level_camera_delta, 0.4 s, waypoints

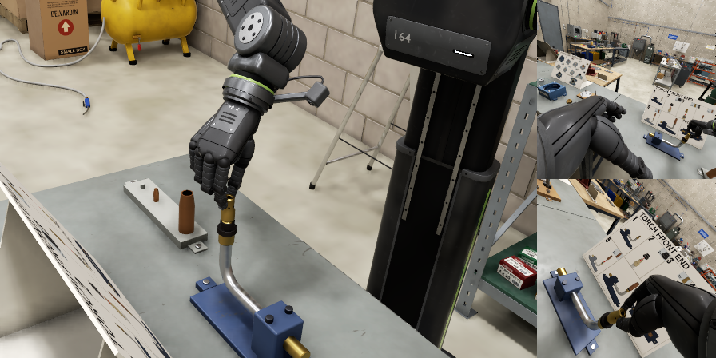R -18 395 638, 0 100 1, -52 1 -86, 2, tips 10 28 104, 14 48 105, 6 37 61, -8 34 54, -18 34 49. L 400 169 629, -75 63 18, 19 -6 98, 81, tips 13 10 103, 18 -89 104, 3 -89 105, -11 -90 102, -24 -88 86. Base. Camera 570, 4 49 87, 100 -9 0

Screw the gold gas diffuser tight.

R501500500500500500508t500495500i502505500m500500500r500500499l500500500 L500500500 B500500500
